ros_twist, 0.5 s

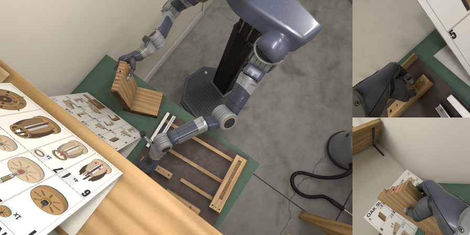R 585 -126 1113, 72 65 -24, 67 -75 0, 22, tips 15 27 124, 20 64 126, 5 64 126, -13 65 121, -27 65 109. L 721 253 928, 0 0 -100, -97 -24 0, 6, tips 15 -32 125, 16 -62 125, 7 -44 74, -10 -40 66, -21 -39 60. Base. Camera 632 376 2103, -14 -20 -97, -82 57 0

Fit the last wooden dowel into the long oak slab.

right_twist: {linear: {x: 0.000, y: 0.000, z: 0.000}, angular: {x: 0.00, y: 0.00, z: 0.00}}
right_gripper: {position: 0.007}
right_thumb: {thumb_x: 0.000, thumb_y: 0.000, thumb_z: 0.000}
right_index: {index_x: 0.000, index_y: 0.000, index_z: 0.000}
right_middle: {middle_x: 0.000, middle_y: 0.000, middle_z: 0.000}
right_ring: {ring_x: 0.000, ring_y: 0.000, ring_z: 0.000}
right_little: {little_x: 0.000, little_y: 0.000, little_z: 0.000}
left_twist: {linear: {x: -0.001, y: 0.000, z: -0.013}, angular: {x: 0.00, y: 0.00, z: 0.00}}
left_gripper: {position: 0.006}
left_thumb: {thumb_x: 0.000, thumb_y: 0.000, thumb_z: 0.000}
left_index: {index_x: 0.000, index_y: 0.000, index_z: 0.000}
left_middle: {middle_x: 0.000, middle_y: 0.000, middle_z: 0.000}
left_ring: {ring_x: 0.000, ring_y: 0.000, ring_z: 0.000}
left_little: {little_x: 0.000, little_y: 0.000, little_z: 0.000}
cmd_vel: {linear: {x: 0.000, y: 0.000}, angular: {z: 0.000}}
